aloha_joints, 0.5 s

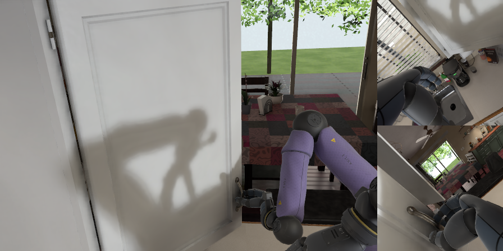R joints -36 141 26 139 63 -114 -119, 382 -422 1553, 83 -53 -17, -55 -82 -16, 14, tips 17 25 106, 26 55 107, 7 55 107. L joints 139 7 -83 107 -76 95 -79, 285 -42 1652, 0 0 -100, -100 0 0, 83, tips 17 11 104, 26 -92 107, 7 -92 107. Torso joints 730. Camera 470 421 2147, 6 -92 -38, -100 -4 -6
[2.423, 0.117, -1.448, 1.861, -1.331, 1.651, -1.375, 1.00, 0.017, 0.011, 0.104, 0.026, -0.092, 0.107, 0.007, -0.092, 0.107, -0.626, 2.461, 0.457, 2.425, 1.093, -1.990, -2.071, 0.17, 0.017, 0.025, 0.106, 0.026, 0.055, 0.107, 0.007, 0.055, 0.107, 0.730]

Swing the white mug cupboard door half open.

[2.423, 0.117, -1.447, 1.861, -1.331, 1.651, -1.375, 1.00, 0.017, 0.011, 0.104, 0.026, -0.092, 0.107, 0.007, -0.092, 0.107, -0.570, 2.443, 0.552, 2.467, 1.314, -1.984, -2.133, 0.34, 0.017, 0.018, 0.106, 0.026, 0.062, 0.107, 0.007, 0.062, 0.107, 0.730]
